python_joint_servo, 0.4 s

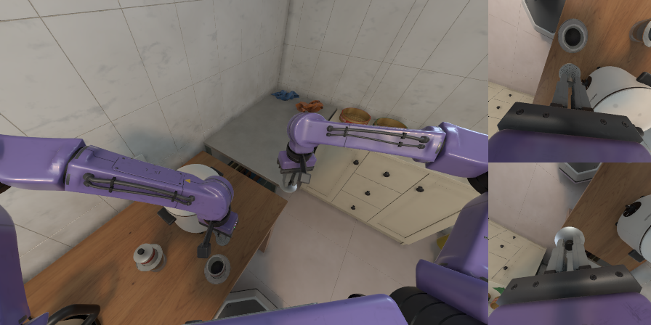R joints 123 54 62 117 -44 -97 87, 439 -197 1063, 0 0 -100, 0 100 0, 16. L joints 125 20 59 127 -52 -68 81, 324 35 994, 0 0 -100, 50 87 0, 12. Torso joints 806. Base. Camera 127 -8 1521, 67 -8 -74, -12 -99 0
right.servo_j([2.145, 0.935, 1.083, 2.049, -0.763, -1.701, 1.525])
right.gripper.move(0.016)
left.servo_j([2.184, 0.356, 1.025, 2.222, -0.911, -1.195, 1.417])
left.gripper.move(0.012)
torso.move(0.806)
base.move(0.000, 0.000, 0.000)

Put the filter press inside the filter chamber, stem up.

right.servo_j([2.138, 0.937, 1.082, 2.038, -0.765, -1.700, 1.511])
right.gripper.move(0.009)
left.servo_j([2.178, 0.350, 1.026, 2.206, -0.904, -1.200, 1.409])
left.gripper.move(0.008)
base.move(-0.042, -0.002, 0.108)
